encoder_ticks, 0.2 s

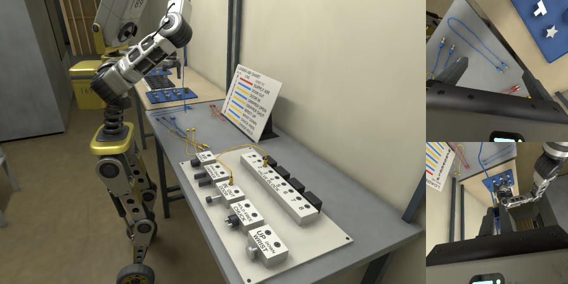R joints 124 7 -52 70 124 -96 -7, 306 84 1459, -7 64 -77, -99 -11 0, 11. L joints 108 106 -95 125 93 -103 -21, 260 440 1067, 0 0 -100, 64 77 0, 110. Torso joints 476. Base. Camera 282 -1121 1491, 12 86 -49, 99 -14 0
3457,2126,1452,2839,3457,953,1972,11,3278,3258,970,3470,3108,873,1814,110,476,0,0,2048

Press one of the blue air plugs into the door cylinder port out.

3456,2126,1452,2839,3457,953,1972,0,3278,3258,970,3471,3108,873,1814,110,476,0,0,2048
